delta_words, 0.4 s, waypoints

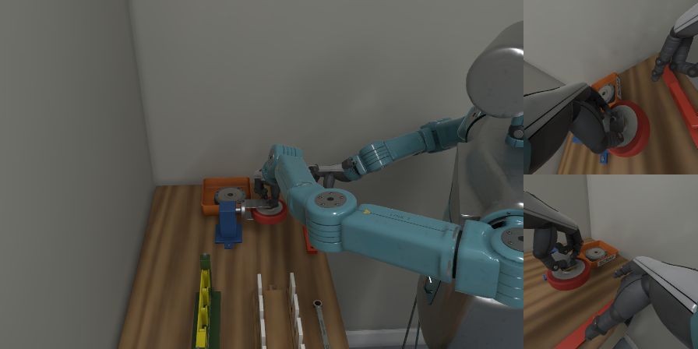R 136 774 1074, -49 80 -34, -53 4 85, 72, tips 15 -12 123, 15 106 123, 6 43 74. L 16 761 1045, 0 100 0, 49 0 -87, 7, tips 18 -31 107, 18 -61 108, 6 -43 74. Base. Camera 1745, 0 54 84, 100 0 0

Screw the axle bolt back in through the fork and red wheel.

R left 1 tipaway 0t500500500i500500500m500500500 L left 4 tipnear 1 tipleft 1 close 7t497494498i500501499m501500499 B500500500
